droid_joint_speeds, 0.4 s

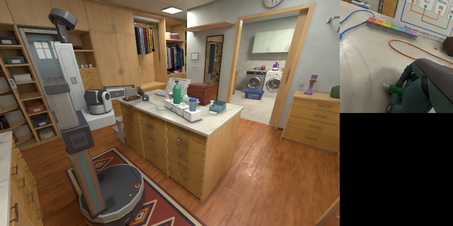R joints -40 80 268 -25 -46 70, 741 525 878, 6 31 -95, 98 -21 -1, 0, tips 18 33 104, 19 60 104, 6 37 87, -9 31 78, -18 32 70. Torso joints 688. Base. Camera -150 -1196 1475, 56 73 -39, 79 -62 -3

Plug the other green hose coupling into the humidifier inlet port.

[0.03, 0.15, -0.054, -0.03, -0.15, 0.01, 1.00, 0.004, 0.030, -0.017, 0.007, -0.026, -0.017, 0.000, -0.008, -0.014, 0.000, -0.003, -0.011, 0.005, -0.003, -0.014, 0.000, 0.000, 0.000, 0.000]
